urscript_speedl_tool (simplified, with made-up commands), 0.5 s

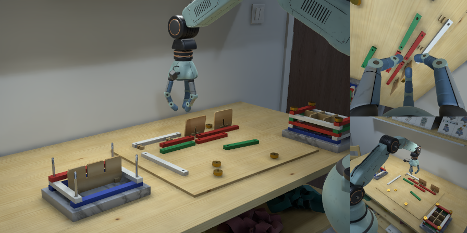R 29 375 1394, 1 100 -2, -64 2 77, 29, tips 0 -23 146, 20 11 147, -20 12 146. Base. Camera 514, 0 28 96, 100 -1 0

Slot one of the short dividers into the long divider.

speedl(in_tool([-0.208, 0.071, 0.035, -0.01, 0.00, 0.02]), a=5)
rq_move(202)
set_thumb([0.000, 0.000, 0.000])
set_index([0.000, 0.000, 0.000])
set_middle([0.000, 0.000, 0.000])
set_base([0.000, 0.000, 0.000])
